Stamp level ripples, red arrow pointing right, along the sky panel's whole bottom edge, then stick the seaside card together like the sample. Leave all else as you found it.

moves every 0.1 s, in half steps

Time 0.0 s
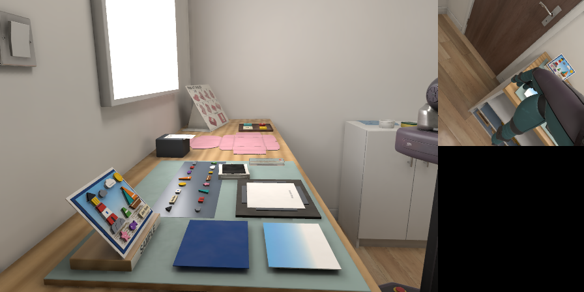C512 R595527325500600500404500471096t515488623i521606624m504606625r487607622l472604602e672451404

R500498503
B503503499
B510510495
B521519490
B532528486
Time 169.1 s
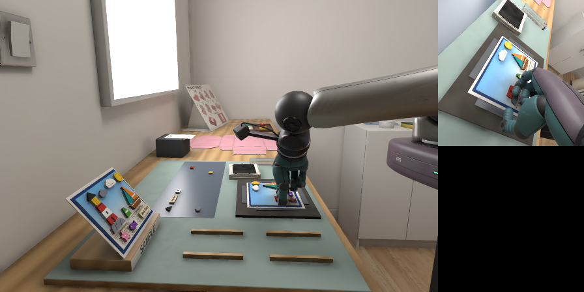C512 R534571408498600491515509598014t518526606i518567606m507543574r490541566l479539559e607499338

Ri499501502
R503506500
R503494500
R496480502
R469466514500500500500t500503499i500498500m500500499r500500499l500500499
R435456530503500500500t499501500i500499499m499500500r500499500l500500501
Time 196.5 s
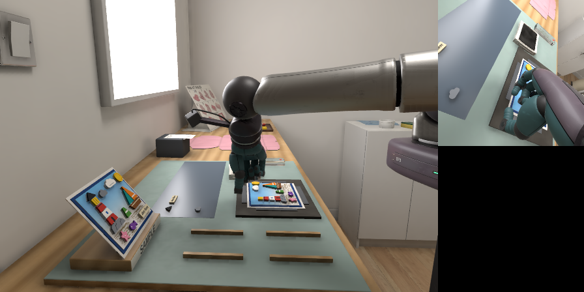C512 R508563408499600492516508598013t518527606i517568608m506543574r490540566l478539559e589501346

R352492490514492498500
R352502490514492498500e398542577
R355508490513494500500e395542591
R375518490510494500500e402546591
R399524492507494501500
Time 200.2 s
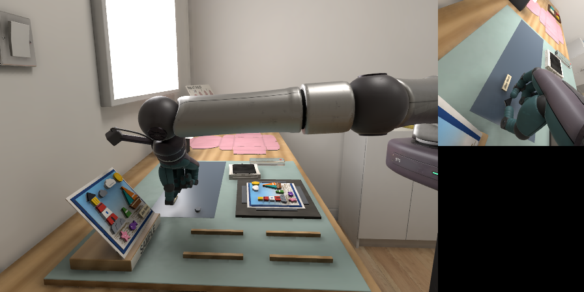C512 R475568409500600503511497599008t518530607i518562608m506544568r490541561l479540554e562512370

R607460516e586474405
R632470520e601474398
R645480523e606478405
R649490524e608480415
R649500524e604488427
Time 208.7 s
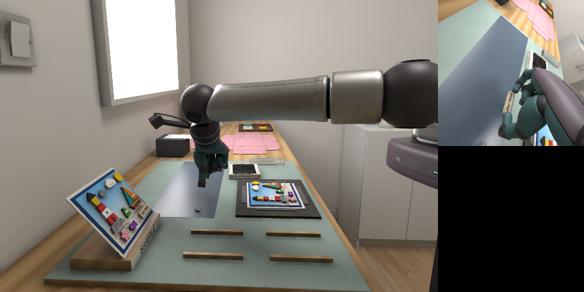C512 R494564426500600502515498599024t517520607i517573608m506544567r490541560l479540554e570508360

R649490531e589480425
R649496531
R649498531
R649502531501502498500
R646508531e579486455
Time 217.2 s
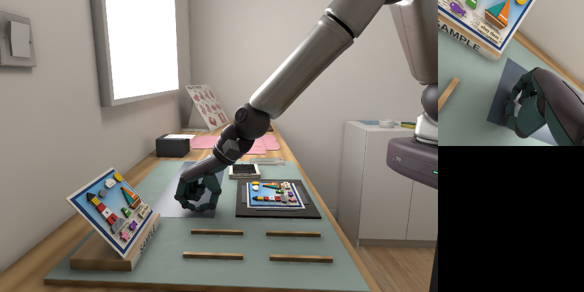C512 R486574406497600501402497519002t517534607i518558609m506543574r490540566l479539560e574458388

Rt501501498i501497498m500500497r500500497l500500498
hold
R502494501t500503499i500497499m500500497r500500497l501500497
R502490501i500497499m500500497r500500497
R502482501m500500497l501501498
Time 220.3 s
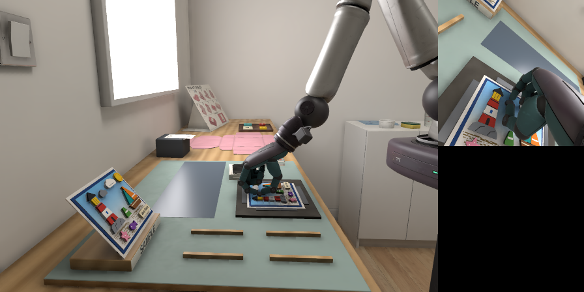C512 R523571422497600501401497514002t517534606i518557608m506544567r490541560l479540555e587440433

Rt500497501i500503500m500499501
hold
R502500501t500498500i499503500
R502498501498500499500t500501500m500500503r500500502l500500502
R500490503499500492500t500502499m500501504
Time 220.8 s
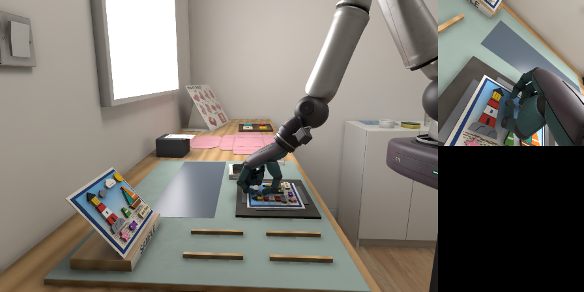C512 R523571422498600500401498514006t517532607i518561608m506543570r490541561l478540556e587440433

R503482502498500483500m500501504
R519482502496500476500m500500502r500500502l500500502
R534488502495500473500m500500502r500500502
R534502502r500500502
R524514501r500500502
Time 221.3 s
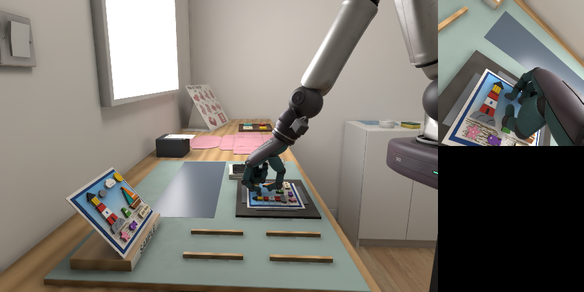C512 R527570422511599499402511514004t517533606i518561608m507543573r490541564l478540558e591437422

R513516503l501499501
hold
R507510501
R507510501500500497500
hold
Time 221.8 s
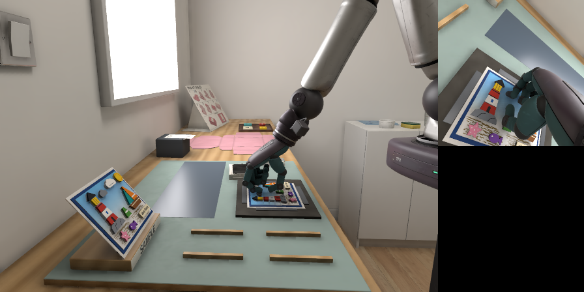C512 R528570423512599498402512514004t517533606i518561606m507543574r490541565l479539559e590438423

hold
hold
R507496501i499501503
R507486495i499502503
R505486471
R499492446
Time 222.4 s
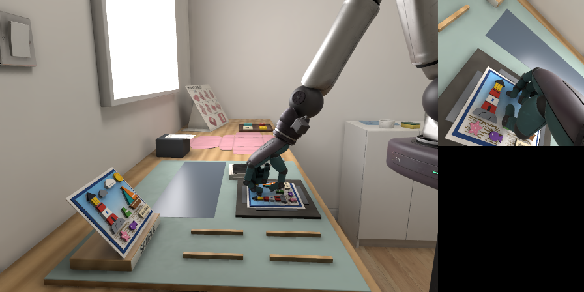C512 R528569422513599498402513514005t517533606i518562609m507543574r490541565l479539559e591437419

R498504448i500499499
R499514466
R501516488
hold
R504498498
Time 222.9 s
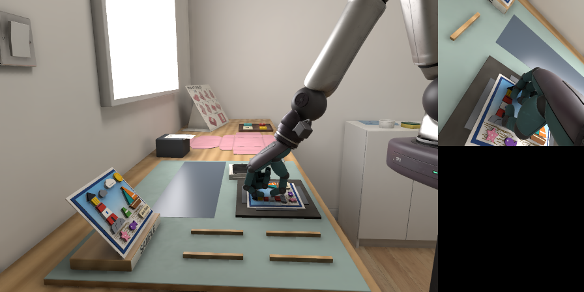C512 R527570415512599498402513514004t517533606i518560607m507543574r490541565l479539559e590438413

R507486498
R517486498
R524492499
R526506500
R519516502
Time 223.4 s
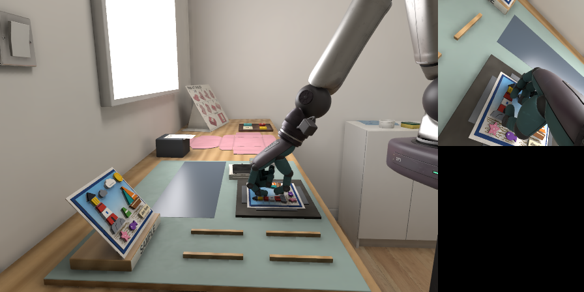C512 R530569415513599498402513514004t517533606i518561608m507543574r490541565l479539559e593437412

R510518500
R504510501
R506498499
R507486501
R517486498
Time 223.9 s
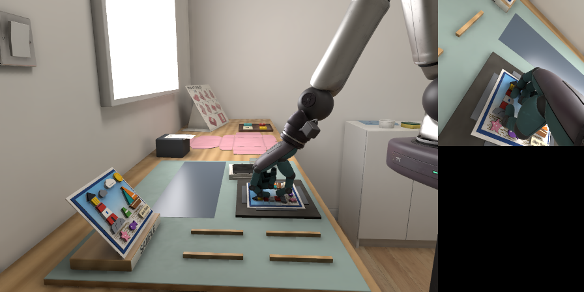C512 R531570415512599498402513514004t517533606i518561607m507543574r490541566l479539559e592437414

R524492499
R524506501e502496530
R517516501
R509516502
hold
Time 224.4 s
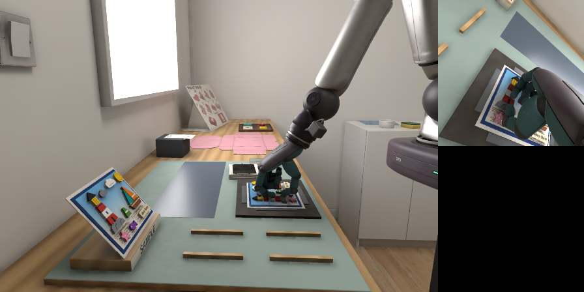C512 R534570414512599498402513514004t517533606i518561607m507543574r490541566l479539559e593436417

R507498501
R508486499
R518486499
R524492499
R524506501
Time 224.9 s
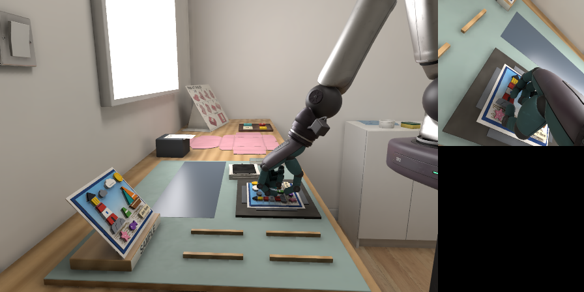C512 R536569414513599498402513514005t517533606i518561608m507543574r490541566l479539559e596435416

R517516501
R509516502
hold
R506498499
R508486499
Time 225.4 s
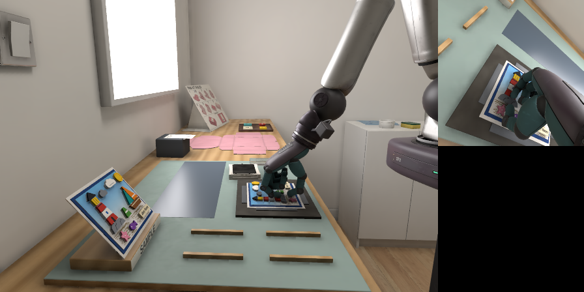C512 R537570414512599498402512514004t517533606i518560607m507543574r490541566l479539559e595435419

R517486498
R524492499
R523506500
R519516502
R509516502
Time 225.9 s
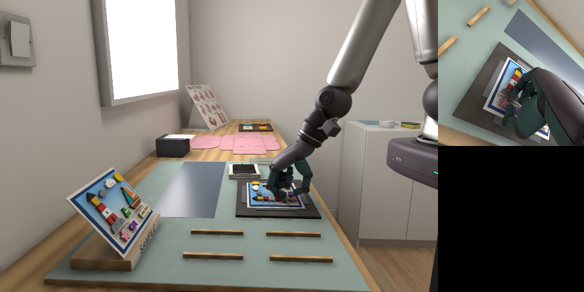C512 R541570414513599498402513514005t517533606i518561608m507543574r490541566l479539559e597434419

hold
R506498499
R508486499
R522486492
R535492484
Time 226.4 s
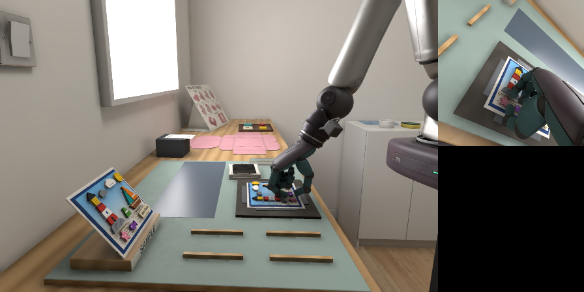C512 R542569414513599498402513514005t517533606i518561608m507543574r490541566l479539559e598434419

R536506487
R525516491
R512516497
R506510499
R506498499
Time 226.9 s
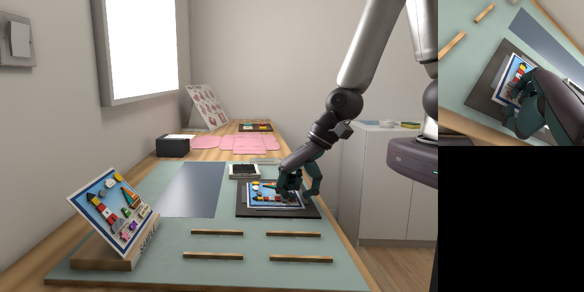C512 R545570412512599498402512514004t517533606i518561607m507543574r490541566l479539559e598434420

R506486505
R508486532
R508492560
R509506563
R507516543
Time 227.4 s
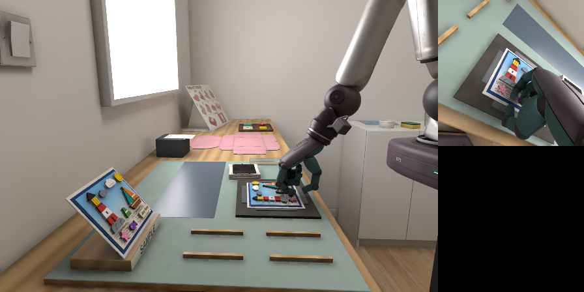C512 R547569418513599498402513514005t517533606i518561608m507543574r490541566l479539559e601433424

R505518519
hold
R503510502
hold
Ri499503503
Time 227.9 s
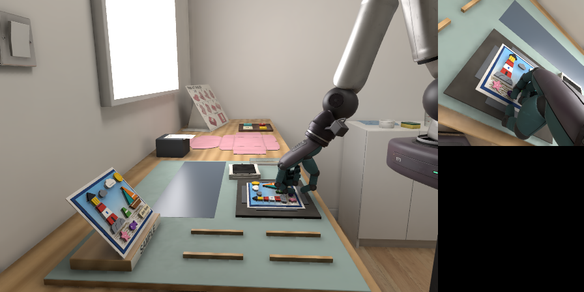C512 R547571420512599498402512514004t517533606i518559606m507543574r490541566l479539559e599434428

hold
Ri499504504
hold
R506506502i498505505
R506494502
R502484504i498506505
R481486518i498506505
R460494532i499504503
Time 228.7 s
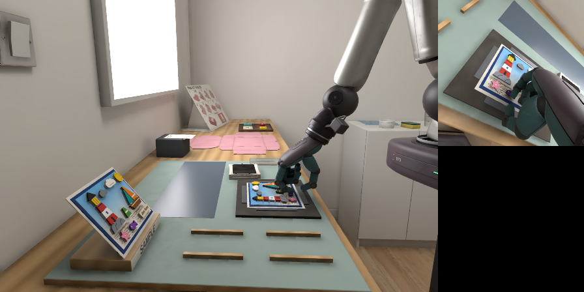C512 R546569421513599498402513514006t517533606i517564611m507543574r490541566l479539559e601433426

R461506530i500499499
R475516521i501497497
R490516510i501497497
hold
R502498501
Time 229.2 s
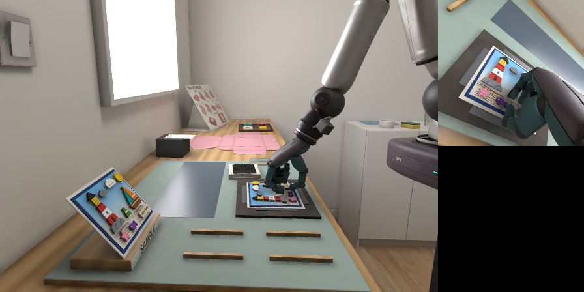C512 R541571425512599498402513513004t517533606i519559606m507543574r490541566l479539559e597435429

R503484502
R498484519
R490488535
R483496553
R483502558
